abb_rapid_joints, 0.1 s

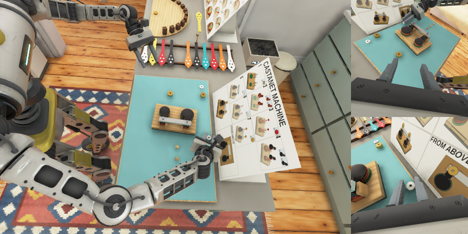R joints 57 37 -72 53 -55 37 -72, 635 -200 31, 51 64 -57, 79 -62 1, 24. L joints 23 50 -25 111 -89 61 -41, 446 146 150, 28 -77 -57, -94 -34 0, 54. Torso joints 444. Base. Camera 367 -435 745, 18 44 -88, 97 -24 8
T_ROB_R: MoveAbsJ [56.5,36.9,-71.6,53.2,-55.1,36.6,-71.9], vmax, fine, tool0;
T_ROB_R: g_MoveTo 24.0;
T_ROB_L: MoveAbsJ [23.1,50.4,-25.0,111.0,-88.8,61.3,-41.4], vmax, fine, tool0;
T_ROB_L: g_MoveTo 54.0;
Set_torso [443.8];
Set_base [0.0,0.0,0.0];

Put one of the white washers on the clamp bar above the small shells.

T_ROB_R: MoveAbsJ [56.3,36.7,-71.5,52.9,-55.1,36.4,-72.3], vmax, fine, tool0;
Set_base [0.2,0.0,0.0];
